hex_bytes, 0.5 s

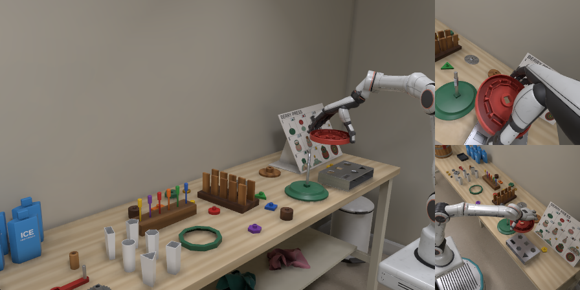R 505 516 1863, -10 99 -8, -77 -2 64, 136, tips 21 -32 166, 30 166 166, 6 165 169, -18 159 168, -40 156 140. Base. Camera 734, 1 29 96, 100 -2 0

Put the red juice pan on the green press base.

DDE83E7E987D8134550008008008008008008008008008008008147F2800800800800800800
